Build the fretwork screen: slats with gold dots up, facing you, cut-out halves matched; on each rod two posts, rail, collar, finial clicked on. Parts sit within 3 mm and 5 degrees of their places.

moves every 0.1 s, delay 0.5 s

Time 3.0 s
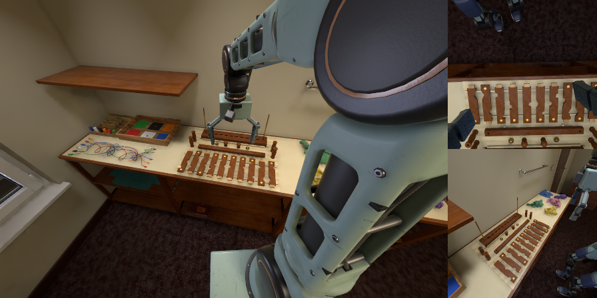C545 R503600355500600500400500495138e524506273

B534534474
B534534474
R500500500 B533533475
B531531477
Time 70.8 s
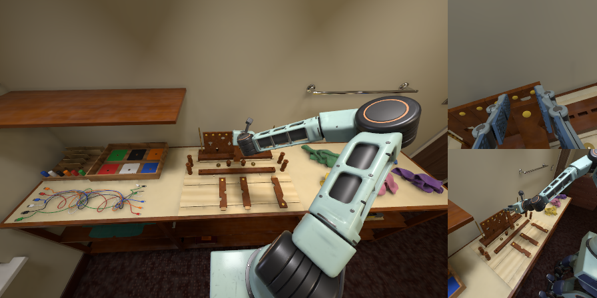C545 R522634415498541591600502502040e589559314

hold
hold
hold
hold
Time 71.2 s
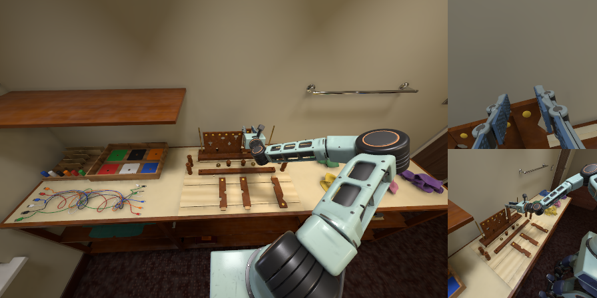C545 R532639427496523597600500504040e594575315

hold
hold
hold
R497502501
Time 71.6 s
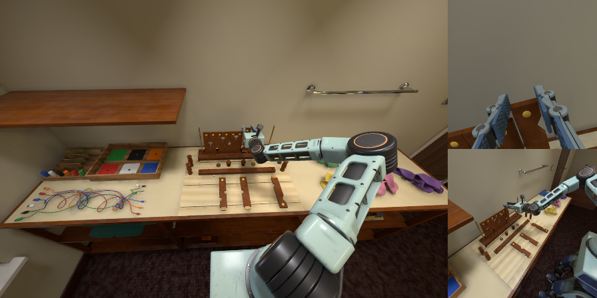C545 R532640430496523597600500504040e593576317

R496505501
R497506500
R499505499
R500505500
R500506500
R499506500
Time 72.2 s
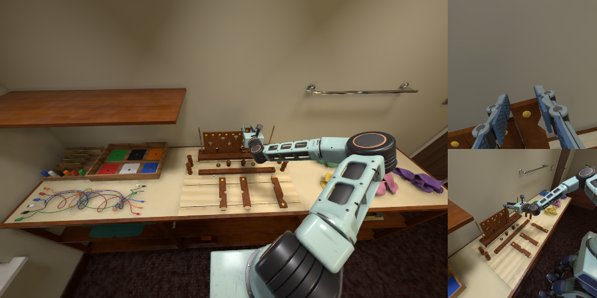C545 R531641431496523597600500504040e593577317

R500505500
R500503500
hold
hold
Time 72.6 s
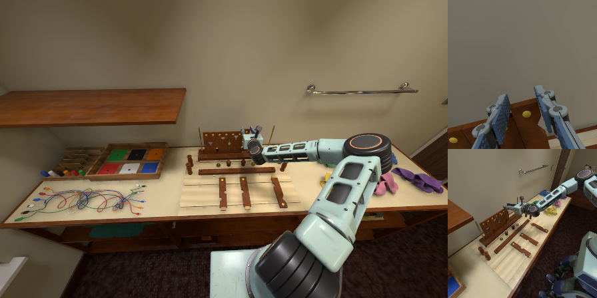C545 R531644431496523597600500504040e593579318

R500499500501500500510
R500499500501500500508
hold
hold
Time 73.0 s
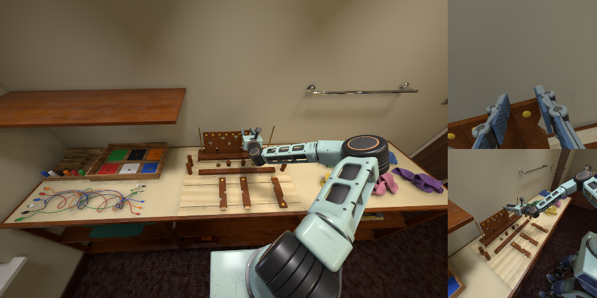C545 R531645431496523597600499504040e593580318

R500500498
R501497485
R503495470499499499500
R508498460496493493500
R513505457492486486500
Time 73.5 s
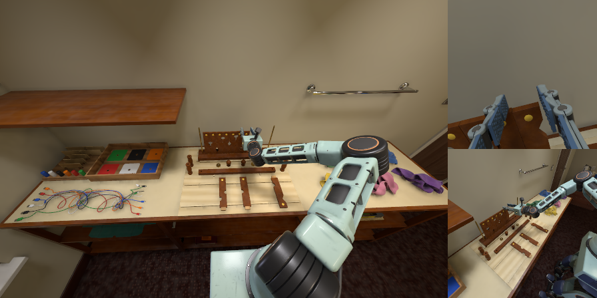C545 R531645431496522598600499504048e593581318

R517510460491481481500
R519514464492478479500
R519516467493477479500
R520517466494477479500
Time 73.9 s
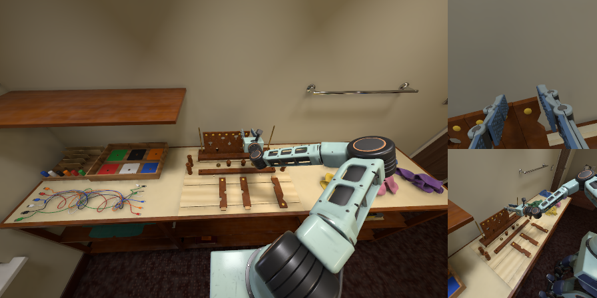C545 R532644422494523597600498507048e597575312

R520517464496477478500
R521517464497477477500
R521516464498478478500
R522516462499478478500
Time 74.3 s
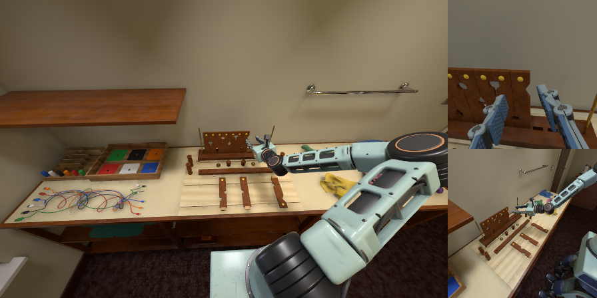C545 R538647407479536591592476531048e601562299

R521516461500478478500
R521516462500477478500
R521515463501477478500e514526455
R520515464502477478500e509523461
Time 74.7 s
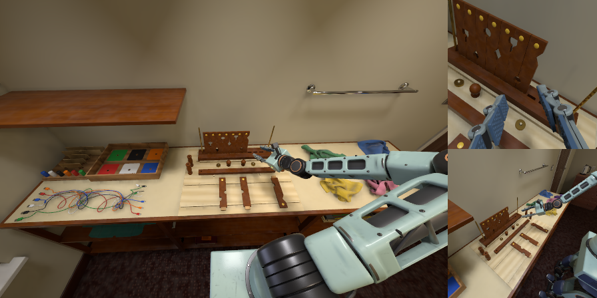C545 R549656389463554576558450564048e607557278

R516515467501477478500e504514472
R514514471501477479500
R514514473501477479500
R512513475501477479500
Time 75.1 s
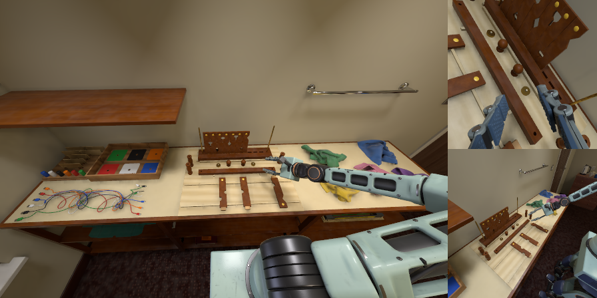C545 R558663372460567563514437576048e613565259

R511513476500477478500
R510513478499477479500e495483506
R509513480499477480500
R509513480498476479500
